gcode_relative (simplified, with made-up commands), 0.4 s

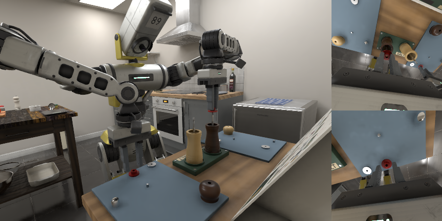R 348 -172 40, 0 0 -100, 2 -100 0, 31. L 407 106 181, 0 0 -100, 20 -98 0, 16. Base. Camera 792 -356 284, -81 56 -19, 58 81 -5

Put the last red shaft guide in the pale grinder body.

T1 G91 G1 X-0.6 Y0.6 Z-10.1 A0.0 B0.0 C0.0 S11.9
T2 G91 G1 X0.4 Y-0.3 Z-30.2 A0.0 B0.0 C0.0 S11.2
